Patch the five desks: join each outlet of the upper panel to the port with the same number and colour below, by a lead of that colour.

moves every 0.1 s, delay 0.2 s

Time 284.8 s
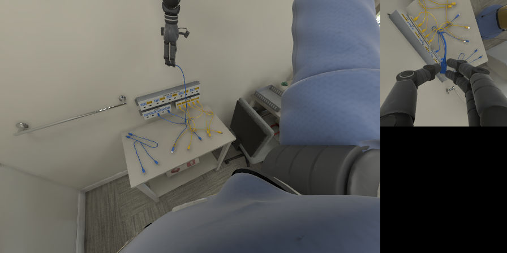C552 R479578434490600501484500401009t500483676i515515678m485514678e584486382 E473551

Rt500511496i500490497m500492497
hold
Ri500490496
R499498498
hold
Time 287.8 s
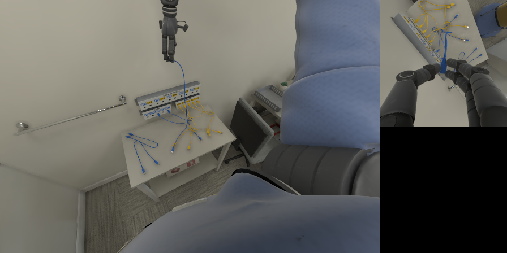C552 R478575435491600502482500402009t500483676i515515678m485514678e583484381 E473551

hold
hold
hold
hold
hold
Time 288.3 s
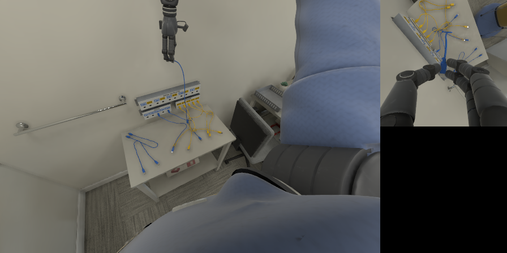C552 R478575435491600502482500402009t500483676i515515678m485514678e583484381 E473551

hold
hold
hold
hold
R503494487e505490493
R507491474e512476482
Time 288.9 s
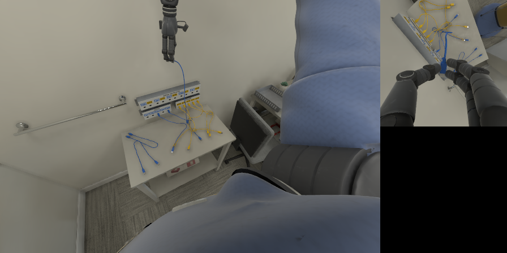C552 R478575435491600502482500402009t500483676i515515678m485514678e583484381 E473551

R513492458t500512495i500490496e522477479
R518497446t500514494i500488495m500490496e532490484
R521500439t500516493i500487494m500489496e538501488
R522502436i500486494e538505489
R521503438t500516493e535507490
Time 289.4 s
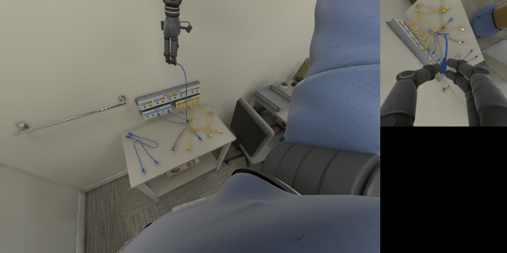C552 R485573416491600503482501402009t500483676i515515678m485514678e596475372 E473551

R518502442m500488495e531506491
R514501454e523505492
R509500466e517505495
R504499482e509505499
R501499493e505503500
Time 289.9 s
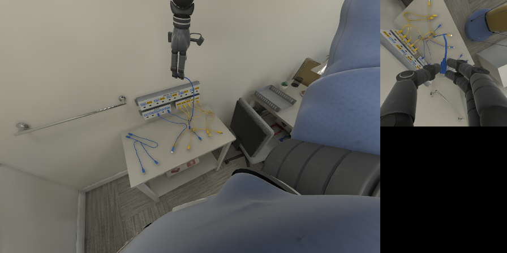C552 R494575389490599503482501402009t500483676i515515678m485514678e610477367 E473551

Rt500514494i500488495m500490496
Rt500511495i500491496m500493497
hold
Ri500490496
R499498497t500511496m500492497
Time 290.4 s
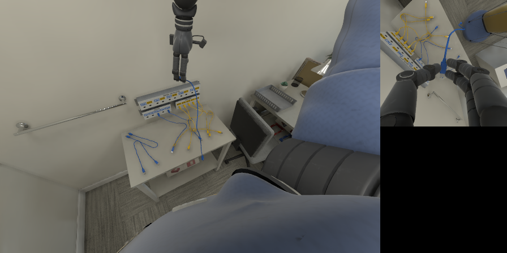C552 R495575386491600502482500402009t500483676i515516678m485514678e610477366 E473551

hold
hold
hold
hold
hold
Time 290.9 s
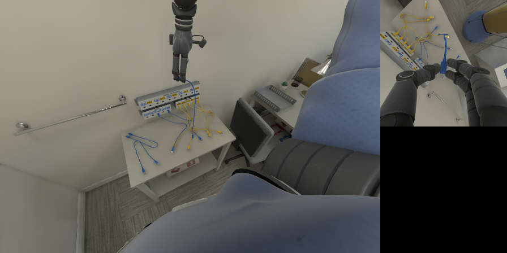C552 R495575386491600502482500402009t500483676i515516678m485514678e610477366 E473551

hold
hold
hold
hold
hold
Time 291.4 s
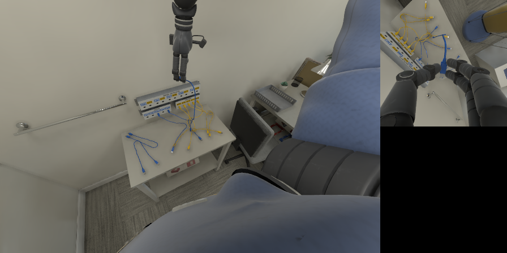C552 R495575386491600502482500402009t500483676i515516678m485514678e610477366 E473551

hold
hold
hold
hold
hold
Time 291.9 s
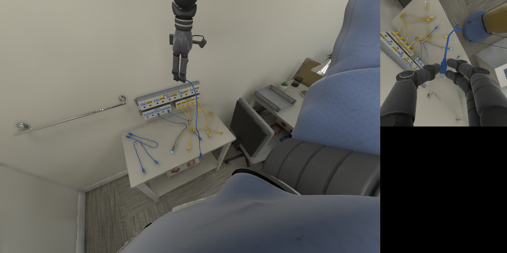C552 R495575386491600502482500402009t500483676i515516678m485514678e610477366 E473551

hold
hold
hold
hold
R498510498
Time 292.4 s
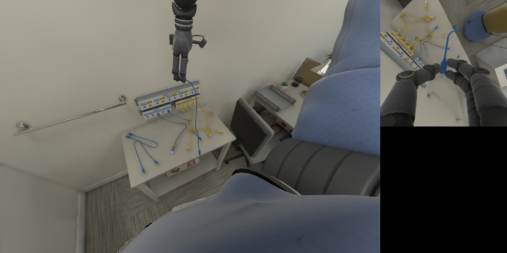C552 R495575386491600502482500402009t500483676i515516678m485514678e610477366 E473551

R497523498
R493540499e494519516
R487550501e487521520
R478557502500503500500t500512495i500489496e476523525
R469558504500506501500t500514494i500488495m500490496e466524528
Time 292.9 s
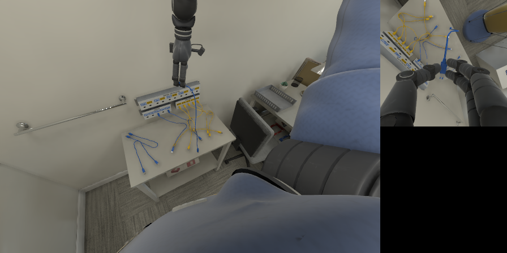C551 R493588386491600502482500402009t500483676i515516678m485514678e605483373 E473551

R462556505500510501500t500515494i500487495m500489496e458525529
R458552506501512501500t500516493i500486494m500488495e453525527
R455550506501513501500e449527525
R454549507501512501500e448529523
R453549508501512501500e448533522
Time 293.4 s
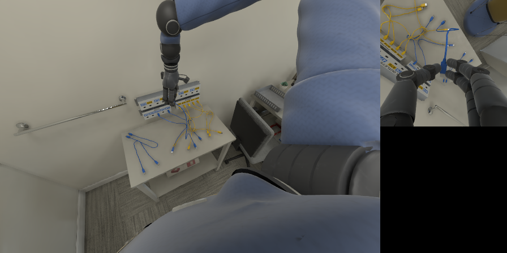C552 R476618389492600503467500405009t500483676i515515678m485514677e581494386 E473551

R455549509501512501500e449535519
R458551514501513501500e452537516
R464553520501514501500e458541514
R475554528501516500500e467542512
R486554536500518499500e474543510
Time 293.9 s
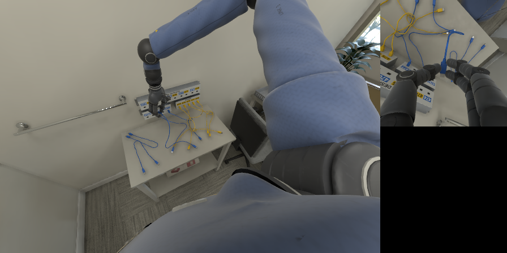C552 R453645396493600504447500415009t500483676i515515677m485514677e554512396 E473551

R498551543500518499500e486543509
R508547547500518499500e493539507
R513542546500519500500e499537506
R513537542500518500500e496533504
R510530536500513499500e495530503
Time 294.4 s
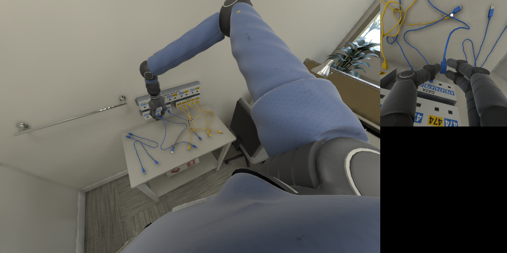C552 R451673417497600504423500436009t500483676i515515677m485514677e546532399 E473551

R504524530500507500500e493526502
R497521525501503500500e488522501
R494519522e484520500
R491514518e483517499
R492508515e486513499
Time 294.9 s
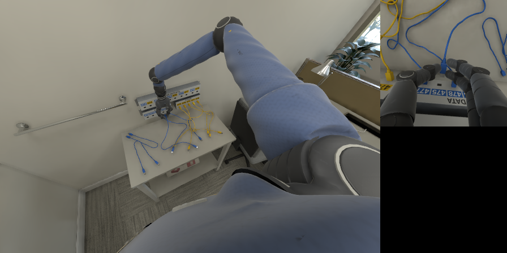C552 R453690434498600503413500450009t500483676i515515677m485514677e540545400 E473551

R495502508t500514494i500488495m500490496e490507499
R498498503t500511496i500490496m500492498
hold
hold
Rm500492497
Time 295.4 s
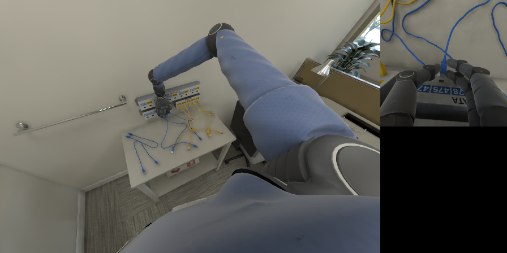C552 R451693440498600504414501450009t500483676i515516678m485515678e537546400 E473551

hold
hold
R499498499
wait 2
R500499499
hold
R499498501
R498498503
R498498504
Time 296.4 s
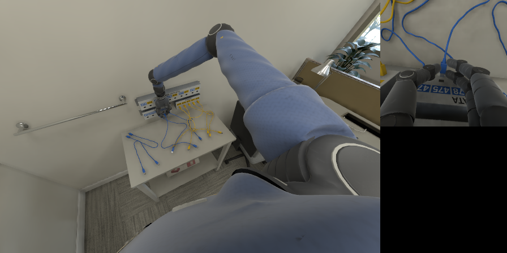C552 R451693440498600504413501450009t500483676i515515678m485514678e537546400 E473551

R498499503
R498498502
hold
hold
hold
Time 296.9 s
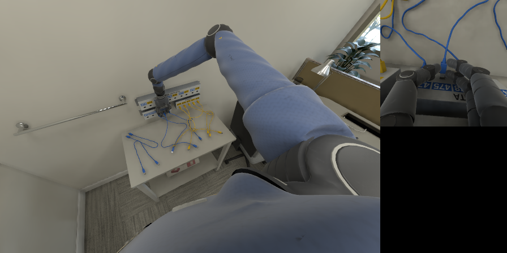C552 R450692443498600504413501450009t500483676i515515678m485514678e535547399 E473551

R499498498500500501500
R499498499500499502500
R499498501
R498498502e499510500
R497498503500499500500e498513500
R498499504500498500500
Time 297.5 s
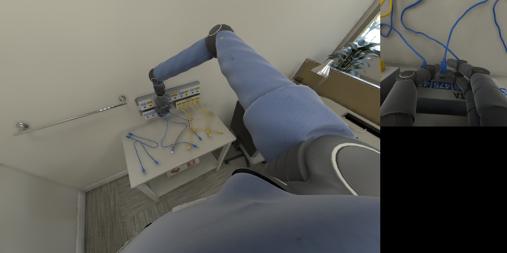C552 R449692443497600504414499449009t500483676i515515678m485514678e537548400 E473551

R498498505500496500500t500513495i500489496m500490496e494509499
R497498506499496499500t500515494i500488496m500489496
Rt500516493i500487495m500488495
hold
Rt500516493m500487495
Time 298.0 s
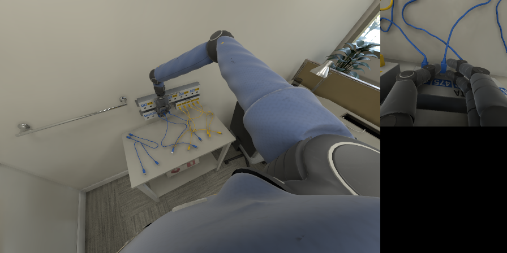C551 R448695445495600506417499445009t500483676i515516678m485514678e538553401 E473551

R498498504
Rt500512495i500490496m500491496
Rt500504499i500497499m500497499
Rt500499500i500501500m500501500
Rt500498500i500502500m500502500
Rt500497500i500503500m500503500
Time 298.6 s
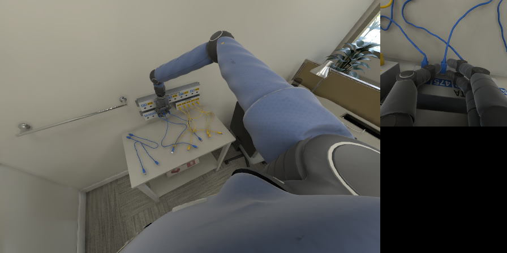C551 R449695446495600506417499445010t500483676i515516678m485515678e538552401 E473551

hold
Rm500503500
hold
R497498502m500503501
R498498501m500503501
R499498499497499499500m500504501
R501500496499495498500
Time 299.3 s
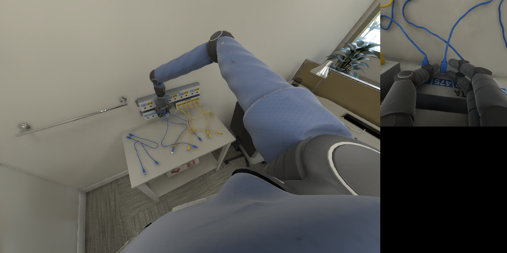C552 R449695446495600507417500445016t500479677i515519678m485517677e538552401 E473551

R503501493501490498500
R504501491503487498500
R506501489505486499500m500503501
R506501489506485500500
R507502490506485501500m500504501
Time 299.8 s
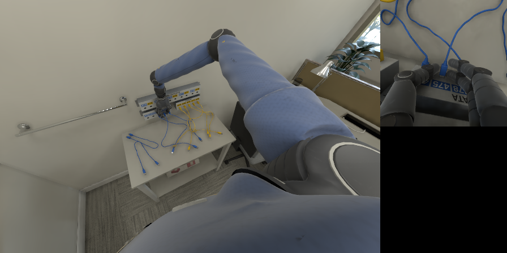C552 R450696443496599510426504433017t500479677i515520678m485518678e541549400 E473551

R506502491506486501500m500501500e519510502
R505502492505488501500m500499500
R503501495503493501500m500499499e514514500
Rt500499500
hold
